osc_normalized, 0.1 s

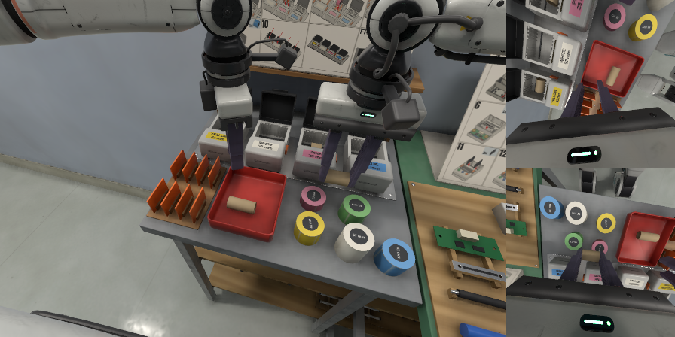R 446 -77 96, 0 -1 -100, 5 100 -1, 40. L 463 122 89, 0 0 -100, -92 -40 0, 34. Base. Head 12 49. Camera 147 17 426, 65 14 -75, 21 -98 0

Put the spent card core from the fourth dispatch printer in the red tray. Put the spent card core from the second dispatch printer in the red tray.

[-0.058, 0.117, 0.001, 0.004, 0.003, -0.014, 0.50, 0.062, 0.028, 0.004, -0.002, 0.002, 0.116, 0.36, 0.000, 0.000, 0.000, 0.000, 0.000]
